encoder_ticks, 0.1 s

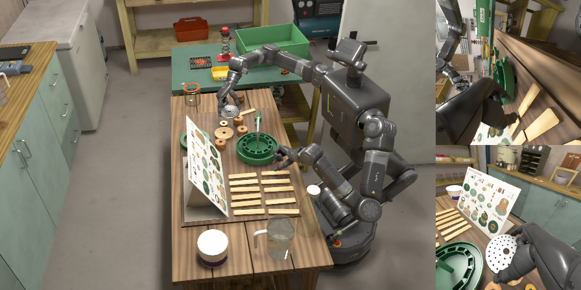R joints 98 67 -74 104 94 -60 39, 532 -240 191, -6 45 -89, 99 14 0, 64, tips 15 -6 124, 15 99 125, 6 45 63, -10 42 56, -22 41 51. L joints 40 39 -33 131 66 -70 -61, 426 68 70, 64 -20 -74, 30 95 0, 16, tips 15 -25 125, 15 -69 125, 6 -44 74, -10 -41 66, -22 -39 60. Torso joints 196. Base. Camera 1033 1177 1286, -22 -72 -66, -95 32 -4
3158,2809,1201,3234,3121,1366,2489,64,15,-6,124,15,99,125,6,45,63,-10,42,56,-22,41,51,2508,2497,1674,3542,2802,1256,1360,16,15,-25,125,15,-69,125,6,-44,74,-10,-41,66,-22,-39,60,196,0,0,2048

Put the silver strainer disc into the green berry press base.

3201,2777,1225,3292,3118,1313,2573,48,16,18,126,16,75,128,6,45,63,-10,41,57,-21,41,51,2508,2497,1674,3542,2802,1256,1360,16,15,-25,125,15,-69,126,6,-44,74,-10,-41,66,-22,-39,60,196,0,0,2048
